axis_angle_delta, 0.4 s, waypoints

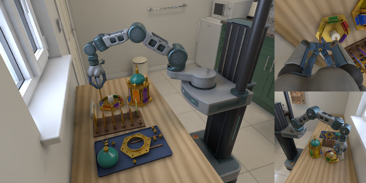R 663 -265 140, 0 0 -100, -11 99 0, 2, tips 0 -9 155, 10 0 156, 0 12 156, -12 0 156. Base. Camera 664 800 730, -20 -82 -54, -96 28 -7

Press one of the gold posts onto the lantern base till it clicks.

position: 0.1 -0.1 -1.0; rotation: 0.60 -0.29 0.75 0.6; gripper: 0.0; thumb: 0.0 3.3 -2.7; index: -4.8 0.0 -5.2; middle: 0.0 -4.9 -5.2; ring: 4.8 0.0 -5.1
base: 0.0 0.0 0.0
